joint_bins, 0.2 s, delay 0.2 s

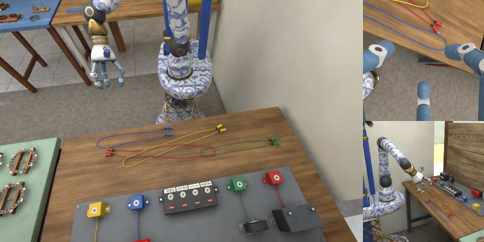R joints 85 -3 15 120 44 57 -3, 328 -308 265, 61 -1 -79, 0 -100 1, 66, tips 0 -48 147, 33 19 147, -33 19 147. Torso joints 480. Base. Camera 836 -33 764, -52 2 -85, 7 100 -2

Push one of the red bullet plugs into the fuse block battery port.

112 149 134 112 88 122 133 63 128 134 129 127 127 129 129 128 129 128 128 128 128
